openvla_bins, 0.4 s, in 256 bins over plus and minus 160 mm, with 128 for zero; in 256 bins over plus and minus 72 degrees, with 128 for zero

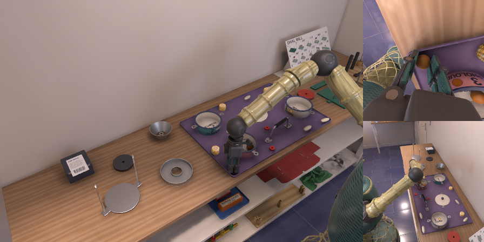R 246 216 1366, 4 82 57, -2 -57 82, 31. Base. Camera 1087, -3 -76 -65

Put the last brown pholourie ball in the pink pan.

135 81 109 129 124 125 69 128 128 128
